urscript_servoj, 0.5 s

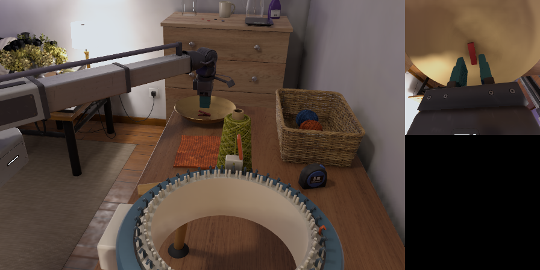R joints -50 231 231 0 -90 50, 607 659 59, 0 0 -100, 0 -100 0, 26. Torso joints 522. Base. Camera 741 -590 591, -10 87 -47, 99 12 2
servoj([-0.8695, 0.231, 0.231, -0.0026, -1.5713, 0.8738])
rq_move(183)
set_torso([0.522])
set_base([0.000, 0.000, 0.0000])

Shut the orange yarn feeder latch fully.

set_torso([0.580])
